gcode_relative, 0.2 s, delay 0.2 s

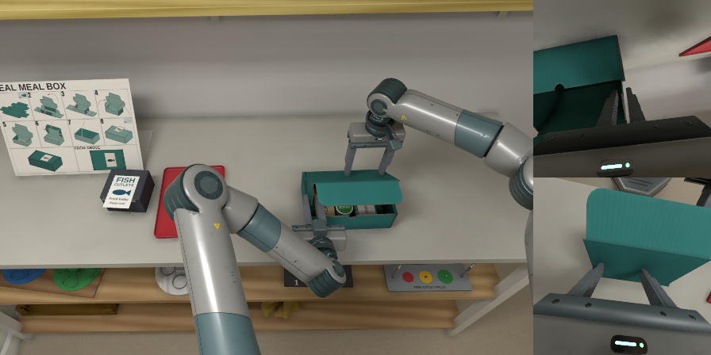R 712 -43 152, 1 0 -100, -4 100 0, 85. L 638 107 113, 96 3 -27, -2 100 2, 20. Base. Camera 65 218 972, 61 1 -80, 0 -100 -1

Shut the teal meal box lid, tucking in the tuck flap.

T1 G91 G1 X0.0 Y-0.1 Z0.0 A0.0 B0.0 C0.0 S84.7
T2 G91 G1 X-16.1 Y18.4 Z9.1 A-1.4 B7.5 C4.1 S19.9
